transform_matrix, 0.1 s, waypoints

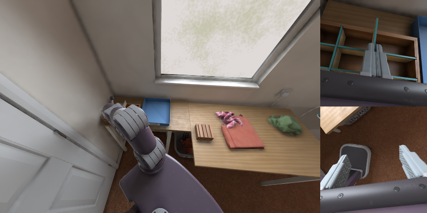R 244 -313 333, 36 14 -92, 30 -95 -2, 94. L 164 728 132, 59 52 -62, 67 -75 1, 3. Base. Head 47 50. Camera -8 58 845, 44 47 -76, 73 -69 0
right matrix: 0.882 0.303 0.360 0.244 0.272 -0.953 0.136 -0.313 0.384 -0.022 -0.923 0.333; gripper: 0.094
left matrix: 0.462 0.665 0.586 0.164 0.420 -0.746 0.516 0.728 0.781 0.007 -0.625 0.132; gripper: 0.003
base: 0.000 0.000 0.000
head: 0.815 0.867

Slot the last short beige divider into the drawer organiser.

right matrix: 0.883 0.303 0.359 0.244 0.272 -0.953 0.137 -0.313 0.384 -0.023 -0.923 0.333
left matrix: 0.461 0.666 0.586 0.165 0.417 -0.746 0.520 0.728 0.784 0.005 -0.621 0.123; gripper: 0.000
base: 0.000 -0.001 -0.001
head: 0.805 0.868
